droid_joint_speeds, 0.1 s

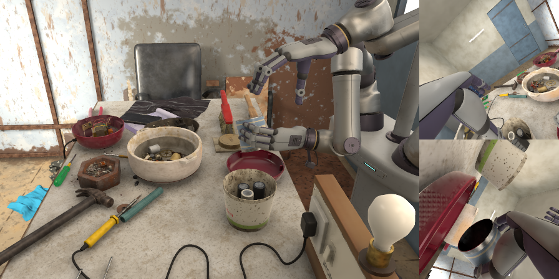R joints -49 70 103 62 -100 -107, 514 -4 128, 58 -81 0, 79 57 21, 77, tips 17 6 137, 27 98 138, 5 99 138, -16 97 134. L joints -15 5 123 -100 21 90, 538 182 329, 35 -2 -94, -94 6 -35, 106, tips 16 10 136, 28 -113 138, 6 -114 138, -17 -114 134. Camera 882 884 628, -22 -85 -48, -97 25 0

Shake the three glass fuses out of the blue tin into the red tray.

[-0.04, 0.10, -0.08, -0.16, -0.20, -0.56, 0.41, 0.000, 0.000, 0.000, 0.000, 0.000, 0.000, 0.000, 0.000, 0.000, 0.000, 0.000, 0.000, 0.01, 0.00, 0.00, 0.00, -0.01, 0.00, 0.00, 0.000, 0.000, 0.000, 0.000, 0.000, 0.000, 0.000, 0.000, 0.000, 0.000, 0.000, 0.000]
